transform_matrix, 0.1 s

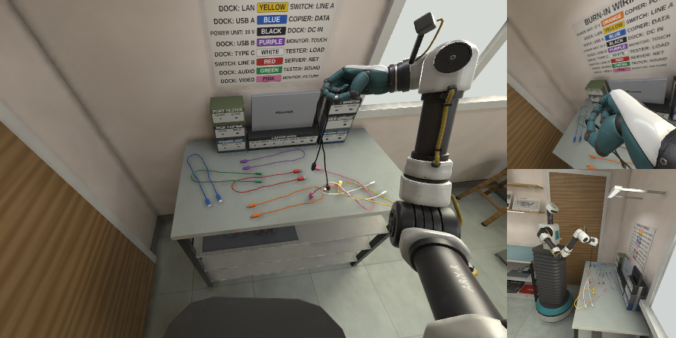R 547 -166 1258, -24 81 -54, 96 29 1, 0, tips 18 39 107, 19 50 108, 7 45 63, -10 43 56, -22 42 51. Base. Head 1 46. Camera 79 -3 1499, 68 2 -73, 2 -100 0
matrix: -0.160 0.958 -0.239 0.547 0.513 0.288 0.809 -0.166 0.843 0.007 -0.537 1.258; gripper: 0.000; thumb: 0.018 0.039 0.107; index: 0.019 0.050 0.108; middle: 0.007 0.045 0.063; ring: -0.010 0.043 0.056; little: -0.022 0.042 0.051
base: 0.000 0.000 0.000
head: 0.022 0.805

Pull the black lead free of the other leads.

matrix: -0.160 0.958 -0.239 0.548 0.513 0.288 0.809 -0.165 0.843 0.007 -0.537 1.258; thumb: 0.021 0.061 0.091; index: 0.024 0.031 0.092; little: -0.021 0.042 0.051
head: 0.022 0.803
